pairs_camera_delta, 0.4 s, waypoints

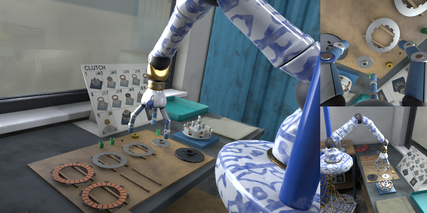R -35 80 957, -13 95 27, -78 -27 56, 125, tips 0 -71 147, 61 35 147, -61 35 147. Base. Camera 426, 13 -96 -27

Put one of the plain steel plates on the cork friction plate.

position x=-36 y=+42 z=-15 rotation rx=+0.0 ry=-0.1 rz=+0.3 grip=+1 thumb thumb_x=+0 thumb_y=+0 thumb_z=+0 index index_x=+0 index_y=+0 index_z=+0 middle middle_x=+0 middle_y=+0 middle_z=+0 | base forward=+0 left=+0 turn_left=+0.0
